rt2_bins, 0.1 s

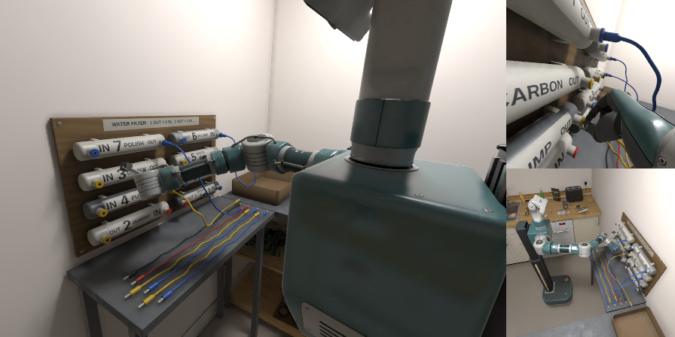R 737 -136 192, 59 -31 -75, 17 -85 49, 0, tips 15 43 122, 17 55 124, 7 44 65, -10 43 58, -22 41 53. Base. Camera 10 314 505, 58 -77 -27, -79 -61 5

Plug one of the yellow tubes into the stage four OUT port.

0 128 129 130 128 128 128 255 128 124 129 128 132 129 128 128 130 128 128 129 128 128 128 128 128 128
